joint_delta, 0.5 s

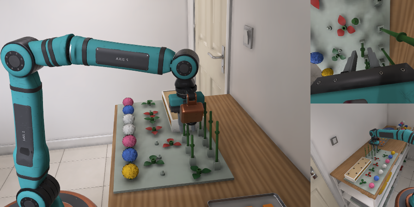R joints 12 4 95 0 81 74, 681 -131 109, 0 0 -100, 100 7 0, 30. Camera 572 -1054 595, 1 92 -39, 100 -3 -7

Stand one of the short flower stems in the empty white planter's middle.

R500501499500501500473
